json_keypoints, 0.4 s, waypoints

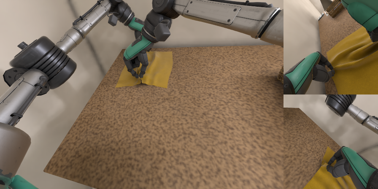R 543 199 830, -1 -1 -100, -27 96 -1, 0, tips 15 39 123, 17 53 124, 7 45 63, -10 43 56, -22 42 51. L 733 235 830, 9 2 -100, -24 97 0, 0, tips 16 -42 123, 16 -56 124, 7 -45 63, -10 -43 56, -22 -42 51. Base. Head 22 28. Camera 244 35 1093, 59 33 -74, 35 -93 -14
{"right": {"points": [543.6, 200.5, 949.8, 545.6, 189.7, 829.9, 540.2, 208.9, 829.8], "thumb": [15.5, 39.1, 123.3], "index": [16.5, 53.3, 124.2], "middle": [6.8, 45.2, 62.5], "ring": [-9.7, 43.1, 55.8], "little": [-21.9, 41.8, 51.0]}, "left": {"points": [721.5, 232.4, 949.0, 730.1, 244.7, 829.5, 735.0, 225.3, 829.5], "thumb": [15.7, -41.7, 122.8], "index": [16.2, -56.0, 124.1], "middle": [7.0, -44.8, 62.7], "ring": [-9.9, -42.6, 56.3], "little": [-22.1, -41.8, 50.8]}, "base": [0.0, 0.0, 0.000], "head": [0.386, 0.488]}

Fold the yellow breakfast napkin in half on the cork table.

{"right": {"points": [544.8, 200.0, 963.5, 546.2, 189.8, 843.5, 541.3, 209.2, 843.5], "thumb": [16.3, 45.1, 121.3], "index": [17.2, 48.5, 122.5], "middle": [6.8, 44.6, 63.2], "ring": [-9.8, 42.7, 55.9], "little": [-21.3, 41.0, 51.2]}, "left": {"points": [718.7, 231.4, 963.4, 728.5, 243.9, 844.0, 733.0, 224.4, 844.0], "thumb": [15.7, -46.3, 121.7], "index": [17.3, -51.7, 123.0], "middle": [6.9, -44.2, 63.5], "ring": [-9.9, -42.8, 56.2], "little": [-21.7, -41.8, 51.4]}, "base": [-0.1, -0.1, 0.000]}
